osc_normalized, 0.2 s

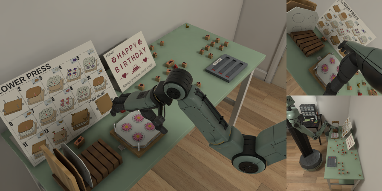R 244 568 107, 5 0 -100, 39 92 2, 115, tips 17 -41 130, 27 151 128, 5 148 130, -18 145 129. Base. Camera -359 512 823, 72 4 -69, 5 -100 -1

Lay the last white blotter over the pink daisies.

[0.000, 0.000, 0.000, 0.000, 0.000, 0.000, -1.00, 0.001, -0.009, -0.010, 0.000, 0.000, 0.000, -0.001, 0.039, -0.015, -0.006, 0.046, -0.025, 0.000, 0.000, 0.000]
